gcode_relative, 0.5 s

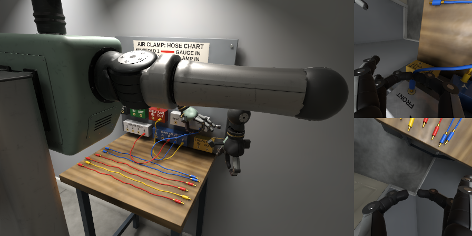R 362 -442 145, 0 -1 -100, 89 46 0, 16, tips 0 -18 129, 23 100 131, 0 16 130, -23 103 129. L 592 -242 163, 9 -56 -82, 0 82 -57, 0, tips 0 10 128, 23 -77 145, 0 -7 130, -23 -79 145. Base. Camera -295 -495 604, 85 37 -37, 41 -91 3

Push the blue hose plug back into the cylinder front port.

T1 G91 G1 X-0.5 Y0.0 Z0.2 A0.0 B0.0 C0.0 S15.8
T2 G91 G1 X14.5 Y2.8 Z7.9
T2 M100 (thumb) 0.0 0.9 1.7
T2 M100 (index) 0.0 -1.1 0.3
T2 M100 (middle) 0.0 -1.8 2.8
T2 M100 (ring) 0.0 -0.1 -1.1
